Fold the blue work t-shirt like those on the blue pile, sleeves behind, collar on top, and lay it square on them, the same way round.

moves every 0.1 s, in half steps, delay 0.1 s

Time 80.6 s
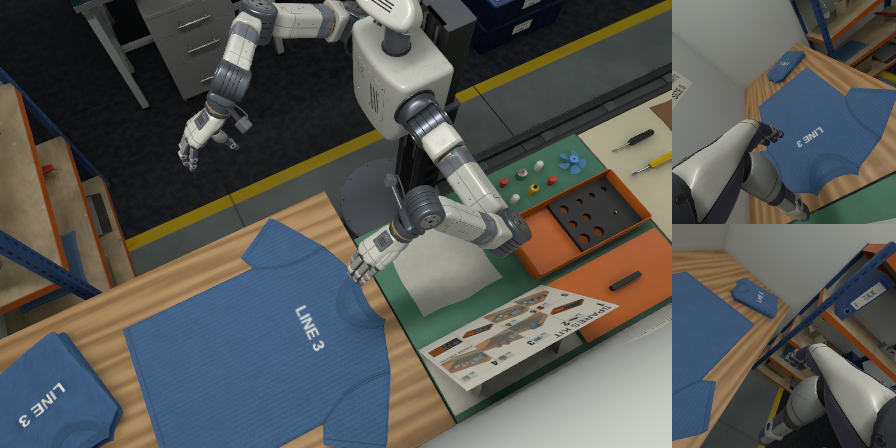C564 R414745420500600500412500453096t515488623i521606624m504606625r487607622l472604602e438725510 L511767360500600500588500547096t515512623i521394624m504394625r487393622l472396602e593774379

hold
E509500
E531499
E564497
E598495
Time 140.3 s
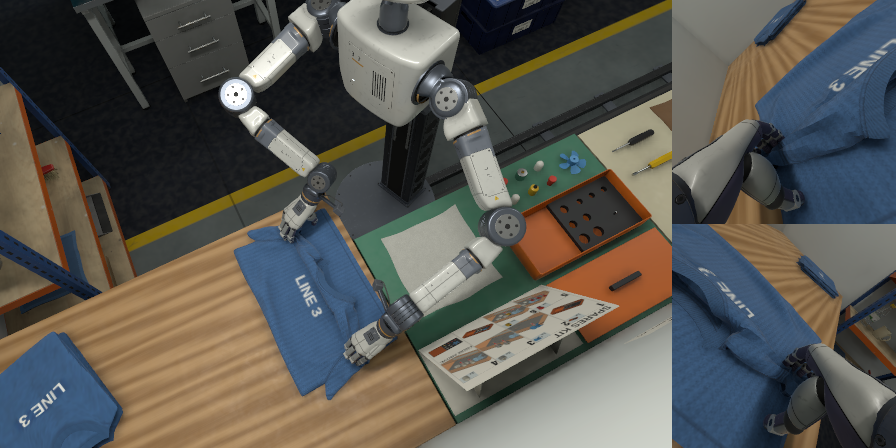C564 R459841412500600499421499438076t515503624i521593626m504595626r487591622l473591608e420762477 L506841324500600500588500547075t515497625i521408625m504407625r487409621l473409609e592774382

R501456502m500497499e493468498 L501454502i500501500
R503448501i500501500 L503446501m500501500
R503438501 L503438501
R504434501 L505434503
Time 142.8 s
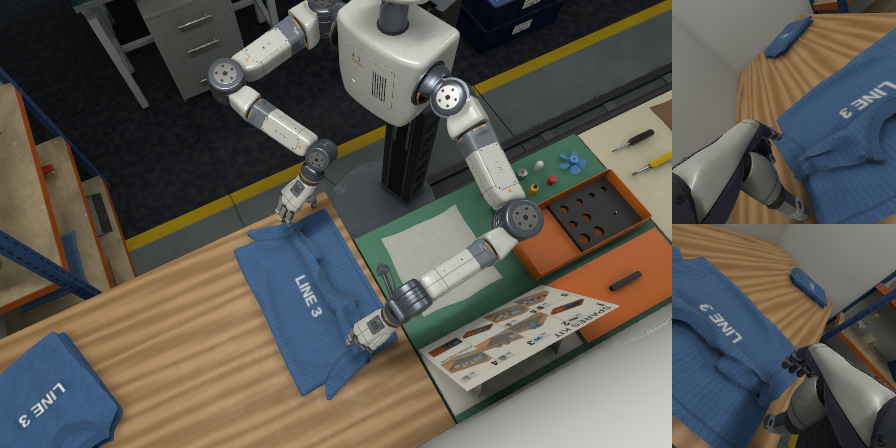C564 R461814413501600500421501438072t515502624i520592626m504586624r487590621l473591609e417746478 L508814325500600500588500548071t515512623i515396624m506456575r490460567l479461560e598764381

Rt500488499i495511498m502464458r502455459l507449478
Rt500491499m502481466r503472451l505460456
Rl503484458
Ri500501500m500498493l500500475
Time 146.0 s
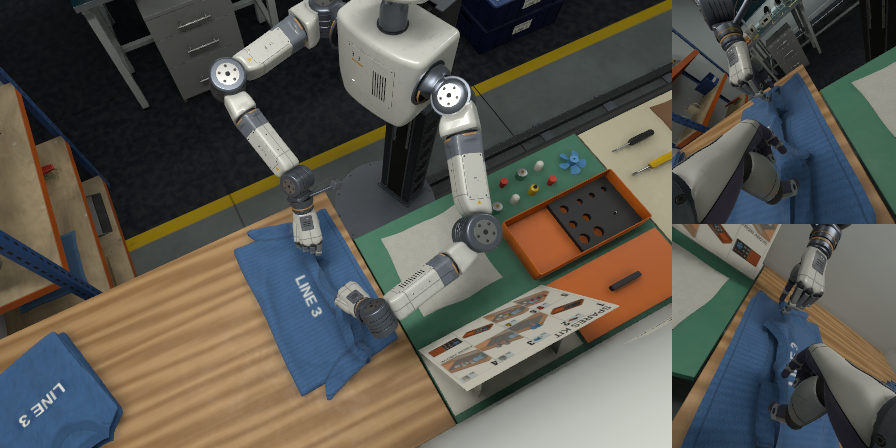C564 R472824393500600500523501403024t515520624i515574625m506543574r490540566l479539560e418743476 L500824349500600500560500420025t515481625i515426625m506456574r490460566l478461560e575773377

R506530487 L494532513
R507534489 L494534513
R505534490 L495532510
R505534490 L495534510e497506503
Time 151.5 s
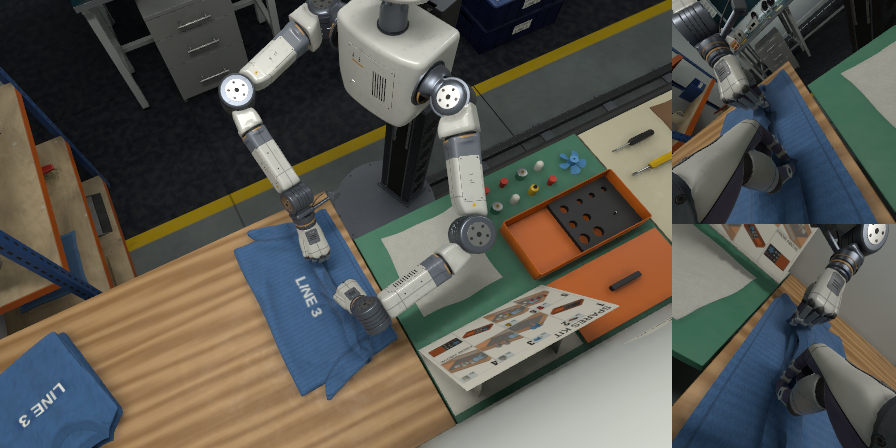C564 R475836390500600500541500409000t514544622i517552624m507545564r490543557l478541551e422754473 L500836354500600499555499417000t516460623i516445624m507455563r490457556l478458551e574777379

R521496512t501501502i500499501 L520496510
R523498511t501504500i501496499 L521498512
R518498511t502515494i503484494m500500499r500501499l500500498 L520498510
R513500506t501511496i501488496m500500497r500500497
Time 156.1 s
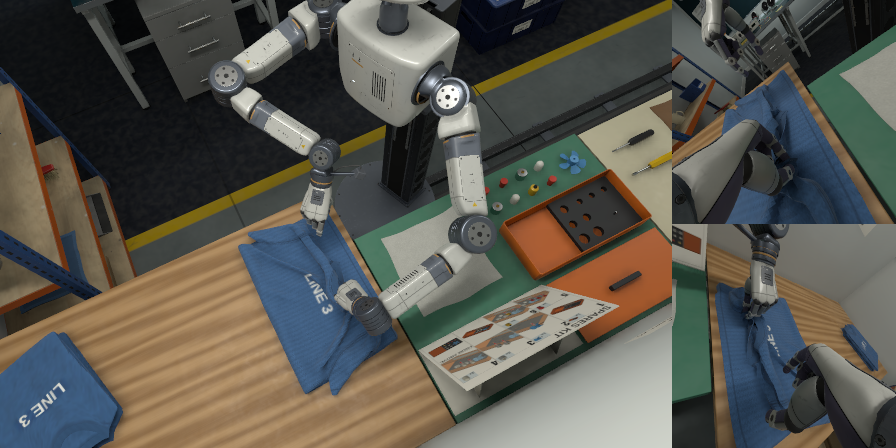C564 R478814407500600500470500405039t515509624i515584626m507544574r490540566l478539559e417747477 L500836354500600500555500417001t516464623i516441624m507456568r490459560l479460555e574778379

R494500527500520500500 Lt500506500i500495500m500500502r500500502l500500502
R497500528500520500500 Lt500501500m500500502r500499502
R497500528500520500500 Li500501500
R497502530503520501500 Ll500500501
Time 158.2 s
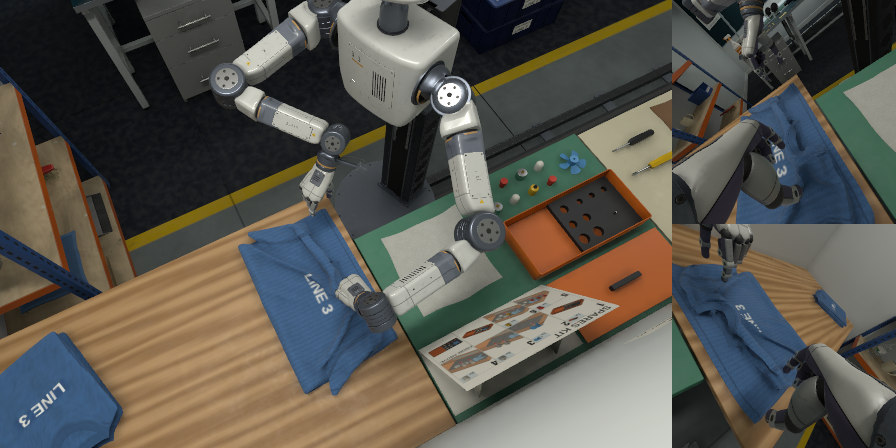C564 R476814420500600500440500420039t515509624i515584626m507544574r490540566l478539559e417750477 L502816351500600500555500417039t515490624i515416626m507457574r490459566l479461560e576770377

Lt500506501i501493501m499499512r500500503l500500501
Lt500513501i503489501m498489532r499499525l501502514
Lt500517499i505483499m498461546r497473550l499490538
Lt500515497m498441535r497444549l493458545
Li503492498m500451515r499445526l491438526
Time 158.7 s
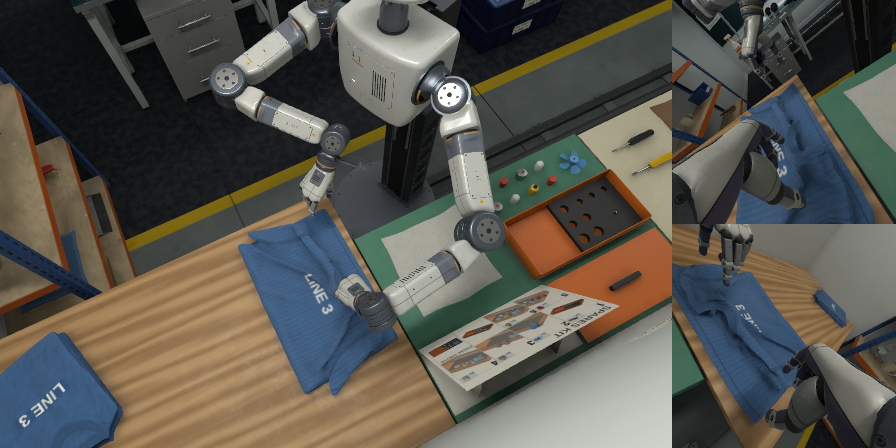C564 R476814420500600500440500420039t515509624i515584626m507544574r490540566l478539559e417750478 L502816351500600500555500417066t515504625i518402626m504443610r489456597l480463579e576770377

Lr500466504l494449502
Lm500492499r500482498l500477495
Ll501493497
hold
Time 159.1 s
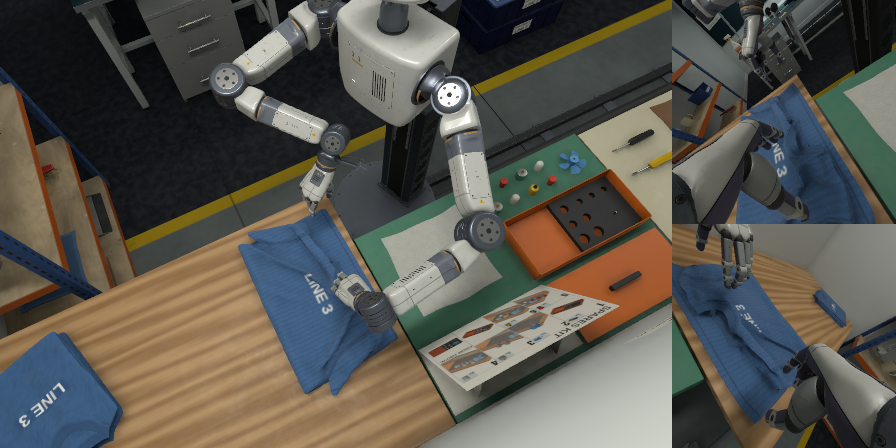C564 R476814420500600500440500420039t515509624i515584626m507544574r490540566l478539559e417750478 L502816351500600500555500417096t515512623i521395624m504394625r487396622l472399604e576770377

Rt500498500i501504500m499500504r500500501 Ll500497498
Rt500491501i502511501m499502521r499499514l501498505
Rt500484500i504516500m498523542r498511539l501500526
Rt501483498i505513499m498555543r497545552l497524546
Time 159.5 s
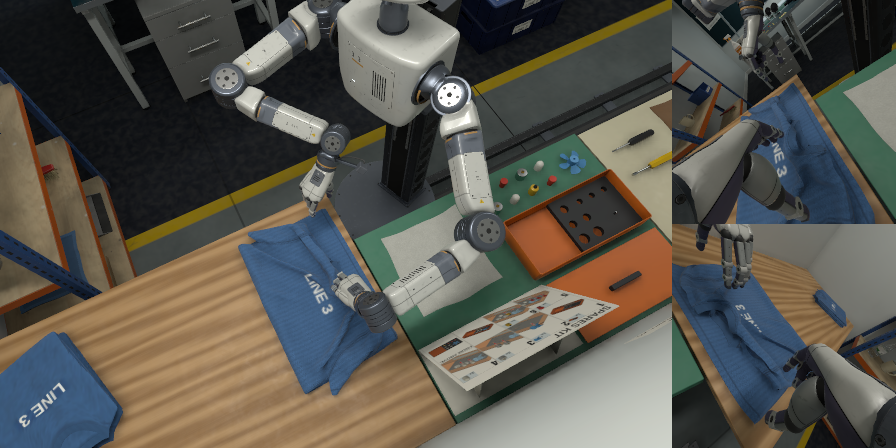C564 R476814420500600500440500420045t515506625i516590626m506543582r490539570l479538561e417750478 L502816351500600500555500417096t515512623i521394624m504394625r487393622l473398604e576770377

Rt501488498i504510498m499552526r498560538l492560537
Rm500533507r499547513l490561514
Rm500516500r500525499l497535497
Rr500512498l501511496
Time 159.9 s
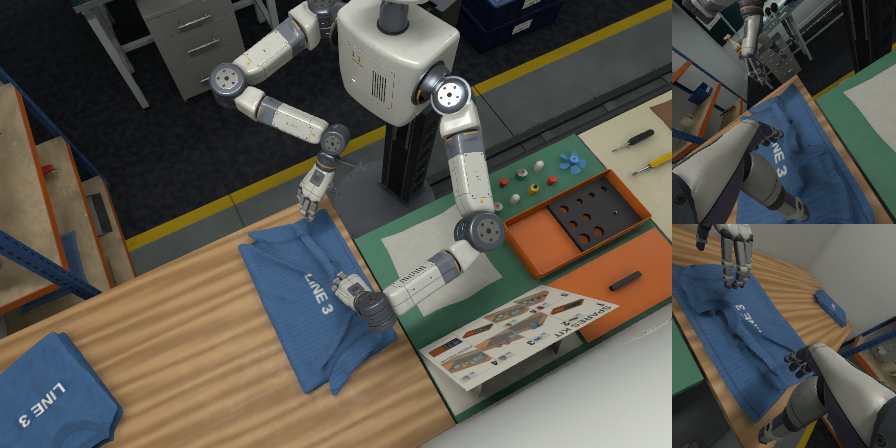C564 R476814420500600500440500420096t515488623i521605624m504598626r487595623l472591608e417750478 L502816351500600500555500417096t515512623i521394624m504394625r487393622l473399604e576770377

Rt499502501i500499501m500500499r500504499 Lt500498501i500501500m500502500r500501500l499499500
R500502500t499517501i500489501m500488500r500488500l501490504 L503500497500492500500t500482502i500512501m500513500r500512500l500511505
R500502500500502500500t500516501i500488501m500488500r500488500 L510500491500478500500t500483502i500514501l500510505
R501502502500504500500i500488500m500488500r500488500l500488503 L516500486500468500500t500488500i500513500m500513500r500511499l500509504
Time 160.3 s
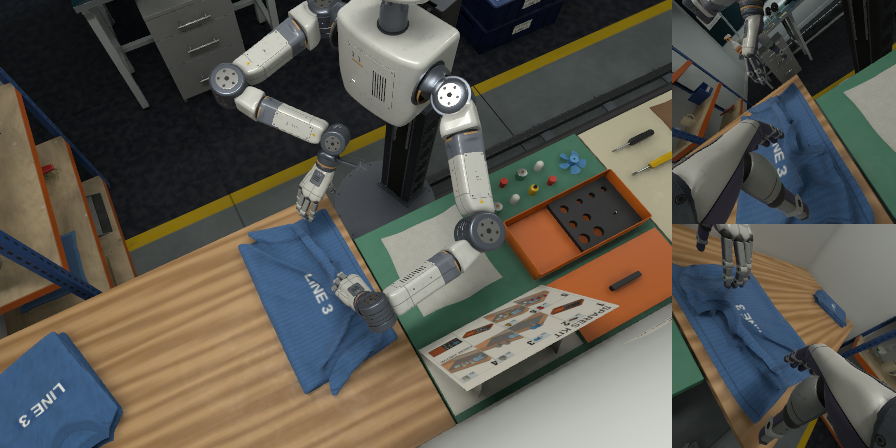C564 R476814420500600500440500420094t514492624i521601626m504600625r487601622l473597606e417750478 L502816351500600500556500417093t515507624i521399625m504399625r487398622l472401605e577770377

R501502502500504500500i500489500m500488500r500488500l499496500 L518500486500464500500t500492499i500511500m500512500r500511500l500510501
R499502503500504500500t500500498i500489500m500488500r500488500l499500499 L518500486500464500500t500491499i500510500m500512500r500512500l500505500
R499502503500504500500t499502498i500496500m500495500r500495500l499503498 L516500486500464500500t500490500i500505500m500503500l500503500
R499502503500506500500t500509500i500496500m500497500r500497500l499503498 L516500486500464500500t500496500i500503500m500504500l500501500
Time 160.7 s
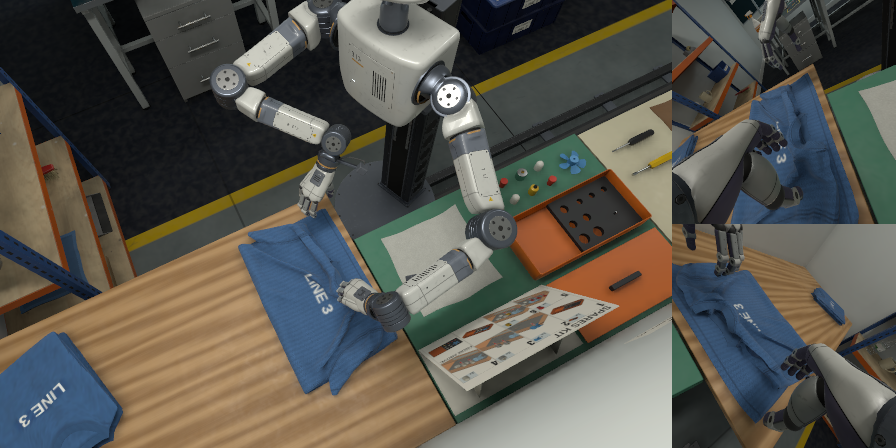C564 R476814421500600499438500421064t515505625i521585626m504584625r487584622l473583611e417751477 L505816348500600500574499433060t515491624i521416625m504416625r487414622l473416609e584769378

Rt500505500l499500498 L518500486500464500500t501491500i500506500m500503500r500502500
R498502501502504499500t501514499i500490499m500494499 L518500486501464502500t501482497i500511499m500507499
R499502503500504500500t500504500i500498500m500498500 L516500486501466502500t500502500i500499500m500501500
R499504503500504500500t500514498i500494499m500497499 L516500486500466500500i500496500
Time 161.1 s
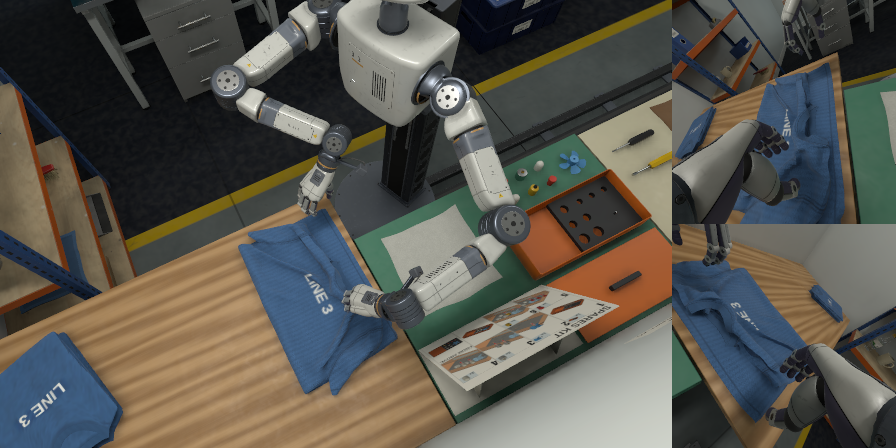C564 R475815421500600500436500423051t515513624i521579625m504580625r487581622l473582610e418751477 L509816345500600500588500453041t516478624i521424625m504421625r487418622l473417609e592768380

R499502503500504500500t499496500i500504500m500502500 L518500486500464500500
R498502501500504500500 L516500486498464501500
R498502501500504500500 L518500486498464501500t500502500i500499500
R501502502500504500500 L516500486500466500500
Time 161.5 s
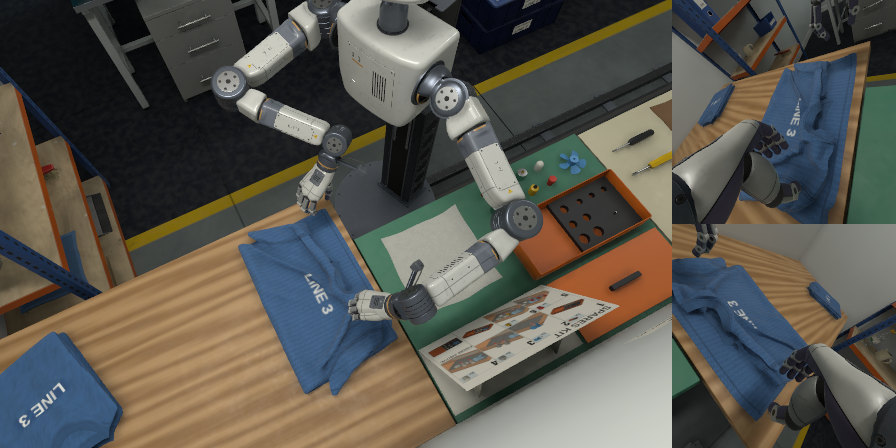C564 R475815421500600500434500425048t515516624i521579625m504579625r487581622l472583609e418752477 L512816342500600500597500476051t515486624i521420625m504420625r487419622l473417609e599766383

R499502503500506500500 L518500486500464500500
L516500484500464500500
R498502501501504502500 L518500486500464500500
R499502503501504502500 L516500486500466500500
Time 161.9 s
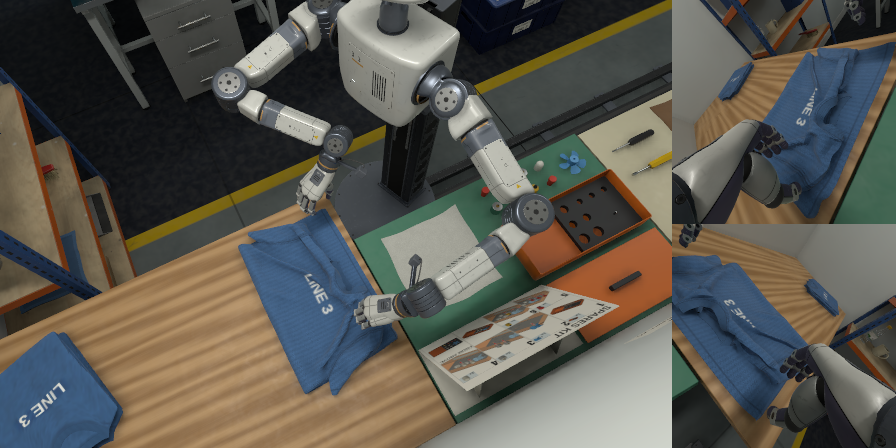C564 R475815422500600500431500427051t514513624i521580625m504580625r487581622l472583609e418753477 L516816339500600500600500501052t515487624i521420625m504420625r487419622l473417609e605763385

R499502503500504500500 L518500486500466500500
R501502502500504500500 L516502486500466500500
R498502501500504500500 L516500486500464500500
R499502503500504500500 L516500486500464500500
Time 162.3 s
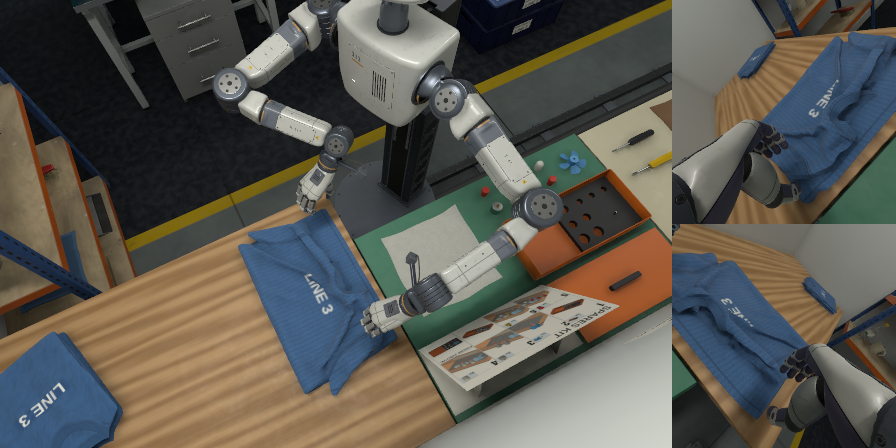C564 R475816422500600500429500430052t514513624i521580625m504580625r487581622l472583609e419754476 L519816336500600500596500527052t515487624i521420625m504420625r487419622l473417609e610759387

R499502503500504500500 L518500486500464500500
R501502502500504500500 L513500489500474500500
L506500494498486501500
hold
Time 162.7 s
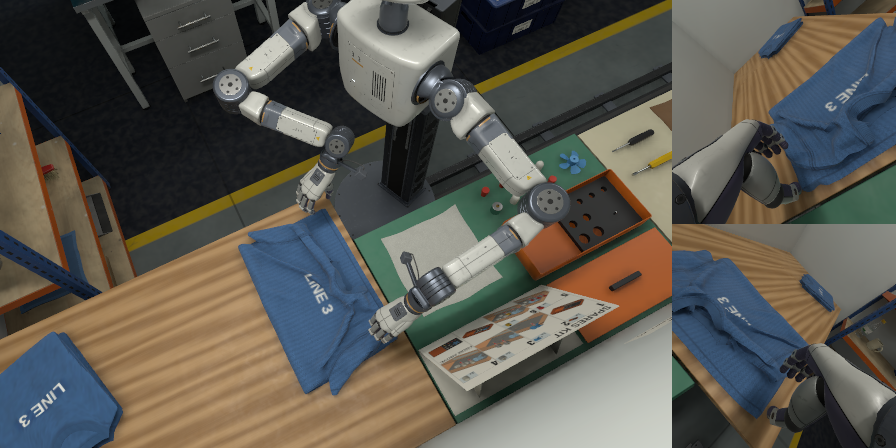C564 R475816423500600500427500431052t514513624i521580625m504580625r487581622l472583609e419754476 L522816334500600500589500546052t515487624i521420625m504420625r487419622l473417609e612757388

L500500500500500500500
hold
hold
R497516499t501501500i500499500r500497500l500497500 L503516497t500495500i500505500m500505500r500505500l500507500
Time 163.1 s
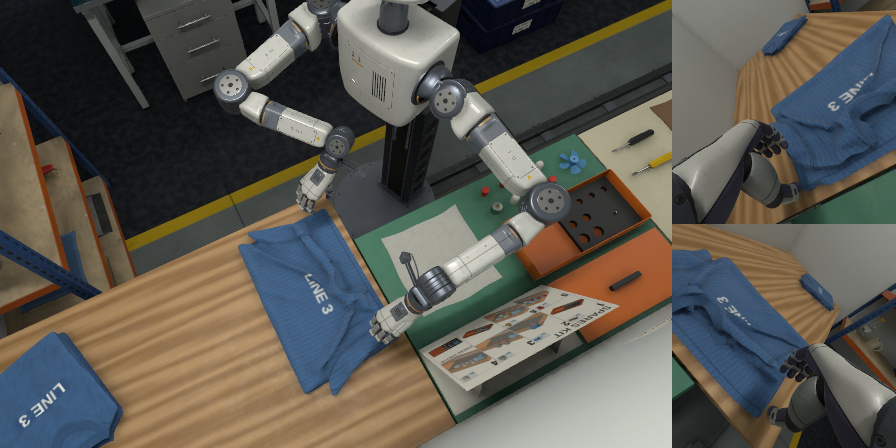C564 R475816423500600500427500432052t514513624i521580625m504580625r487581622l472583609e419754476 L522816334500600500588500547052t515487624i521420625m504420625r487419622l473417609e612757388

R497534499500502500500t501507500i500497500m500499500 L507534496l500510500
R496546499500504500500t500503500m500498500 L511546494t500495500i500505500m500505500r500505500l500504500e497504499
R497544499500504500500t500507499i500496500e506520498 L510546492t500496500i500505500m500505500r500505500l500503500
R496544499500504500500t500499500i500499500e506516498 L510544492t500496500i500505500r500505500
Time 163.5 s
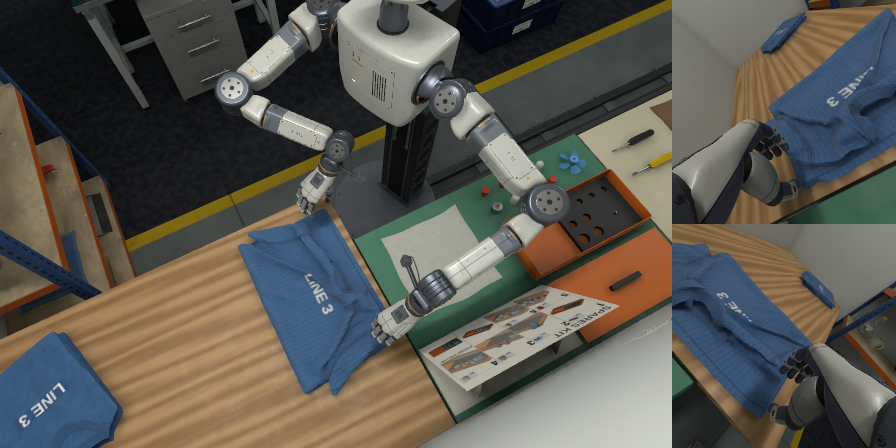C564 R474822422500600500426500432046t515518624i521578625m504579625r487578622l472580609e420757476 L523822333500600500588500547043t515482624i521425625m504425625r487424622l473425609e612758388

R496542499500504500500 L509544495t500496500i500503500
R496544499500504500500 L511544494
R496544501500504500500 L508544493t500491498i500504499m500503499
R497542499 L507542496t500498500i500502500m500501500
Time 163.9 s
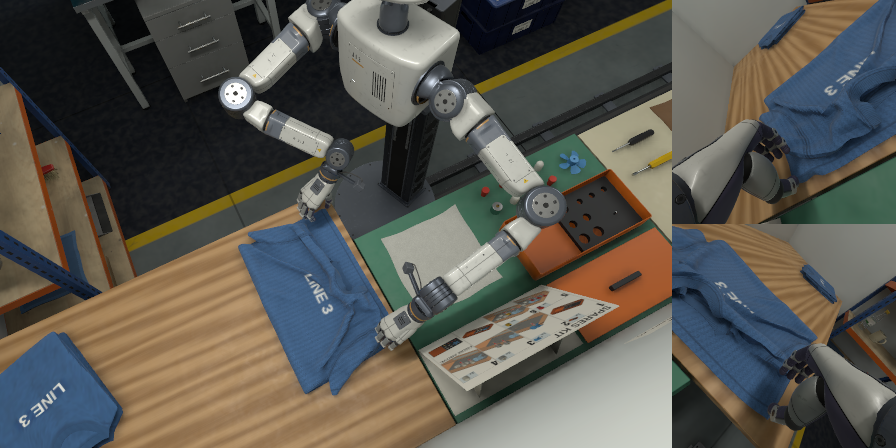C564 R473830422500600500424500435045t515517624i521577625m504578625r487578622l472580609e421762476 L525830332500600500588500547034t515478624i521429625m504429625r487428622l473426609e611760388

R500538500 L502540499t500502500i500499500
R500538500 L500538500t500504501m500499501
R500534500 L500534500
R500526500 L500526500
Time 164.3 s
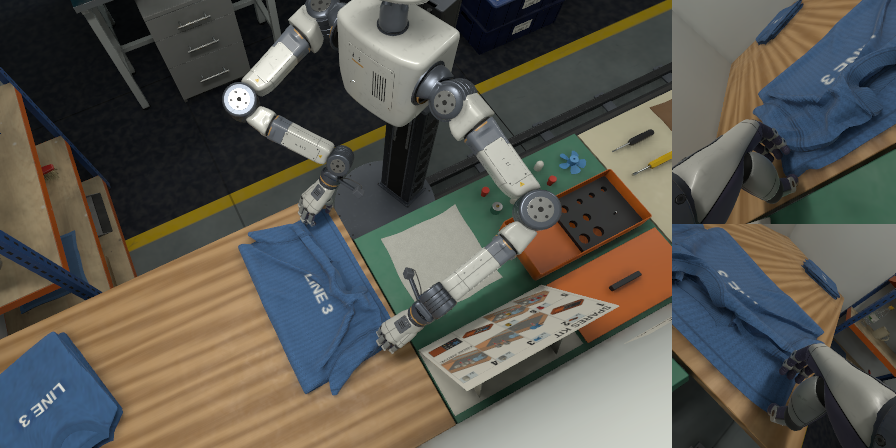C564 R473838422500600500424500435045t515517624i521577625m504578625r487578622l472580609e422767477 L526838331500600500588500547032t515476624i521430625m504430625r487428622l473426609e610763388

R500516500e502502499 L500514500
R500508500 L500508500
R500506500 L500506500
R500508500 L500508500
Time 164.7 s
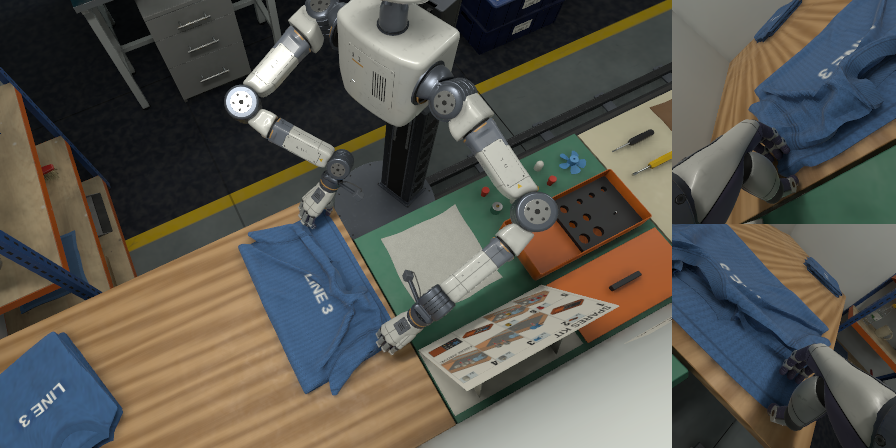C564 R473842422500600500424500435045t515517624i521577625m504578625r487578622l472580609e423768477 L526842331500600500588500547033t515477624i521429625m504429625r487428622l473426609e609765388

R500508500 L500508500
hold
Rm500500501 Lm500499500
Rt500502500i500498500m500497501r500497500l500498500 Lt500499500i500499501m500499500r500503500l500503500
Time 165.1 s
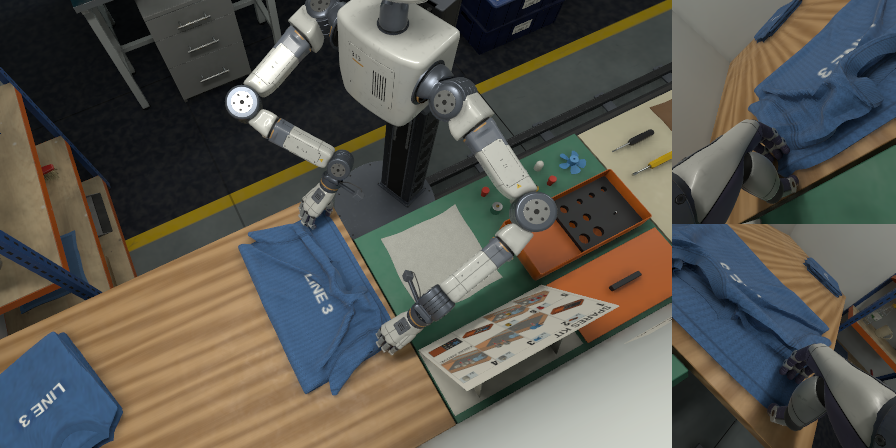C564 R473843422500600499424499435045t515517624i521577625m504578625r487578622l472580609e423769477 L526843331500600499588501547033t515477624i521429625m504430625r487428622l473426609e608765388

Rt500508499i500496500m500499500r500495500l500495500 Lt500495499i500501500m500501500r500506500l500506500
Rt501516497i500492499m500497499r500495500l500495500 Lt500498500r500501500l500501500
Rt501520496i500490499m500495499r500496500l500496500 Lt500495499i500502500r500503500l500503500
Rt501516496i500490498m500494499r500496500l500496500 Lt500499500i500503500m500503500r501500500l500500499
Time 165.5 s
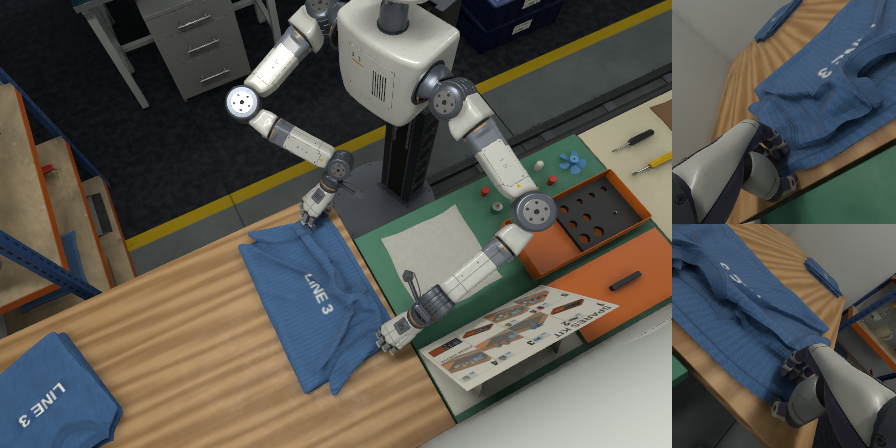C564 R473843422499600499424499435030t516528622i521572625m504575624r487573622l472575609e423769477 L526843331499600499588501547029t515474624i521430625m504430625r487432622l472430609e608765388

Rt501508499i500492499m500495500r500495500l500495500 Lt500495499m500501500r500503500l500503500
Rt500499501i500496500r500495500l500495500 Lt501487497i500507499m500504499l500502500
Rt499495503i500499501m500498501r500495500l500496500 Lt502482495i500509498m500505499r500503500l500503500
Rt499495502l500497500 Lt501484495i500509498m500505499
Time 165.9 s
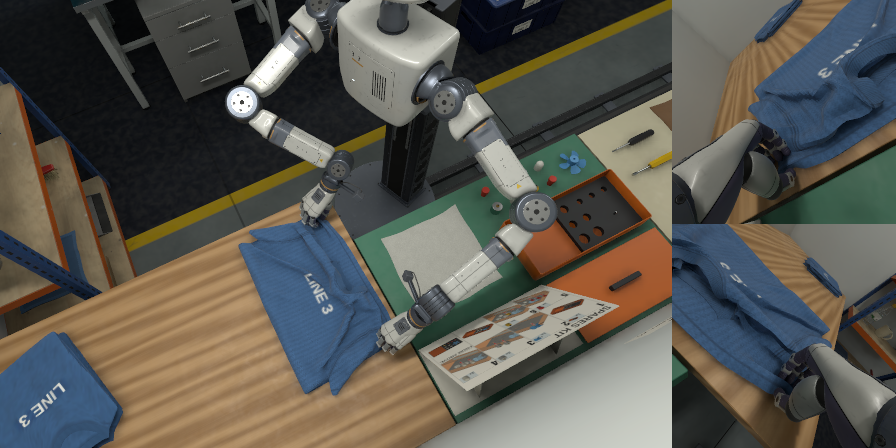C564 R473843422500600499424499435015t516536622i521565624m504569624r487566622l472568609e423769477 L526843331499600500588501547011t516461621i521436624m504435624r487435622l472433609e608765388

Rt499495501i500501500r500499500l500499500 Lt500492497m500504499r500503500l500503500
Rt500492501i500503500r500503500l500503500 Lt500499500m500503500r500503500l500503500
Rt500491502i500505501m500501501r500505500l501505500 Lt499504502i500502500m500501500r500503500l500503500
Rt500496501i500503501r500501500l501500500 Lm500501500
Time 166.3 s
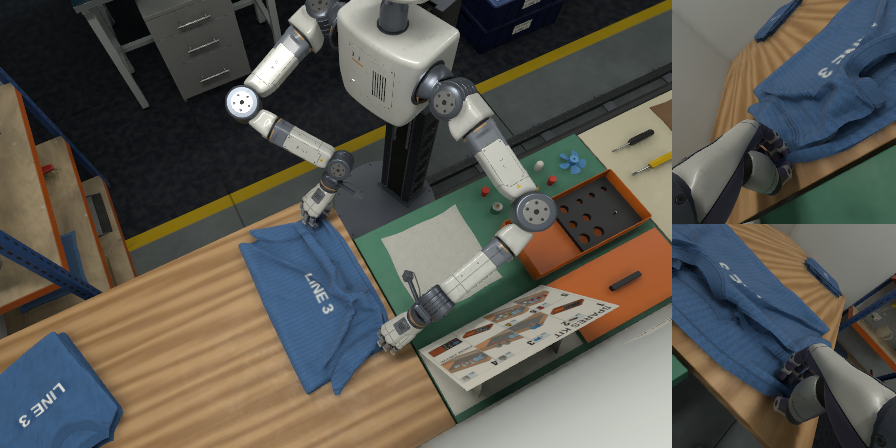C564 R473843422500600499424499435023t515529623i521566624m504569625r487567622l472569609e423769477 L526843331500600500588501547004t517457620i521439624m504437624r488438622l472436609e608765388

Rt500504499i500500501r500496500l500496500 Lr500502500l500502500
Rt500510498i500497500m500498500r500496500 Lt500501501
Rt501511498i500496499m500498499 Lt500502501i499500500
Rt501510497i500495498m500497499r500499500l500499500 Lt500501500r500501500
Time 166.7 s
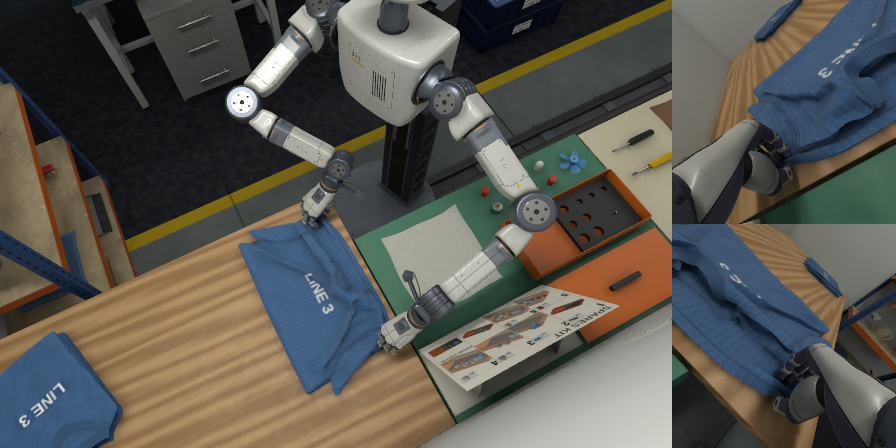C564 R473843422499600499424499435019t515533623i521566625m504569625r487565622l472567609e423769477 L526843331500600500588500547007t516461622i521439624m504437624r488441622l472439609e608765388

Rt501514496i500492498m500495499r500498500l500499500 Lt500495498i500503499m500503500
Rt501514495i500491498m500495499 Lt501491497i500505499
Rt502517493i499489497m500493499r500498500l500498500 Lt502484493i500509497m500505498
Rt502515493i499488497m500494499r500498500l500497500 Lt502482492i500511496m500506498l500501500
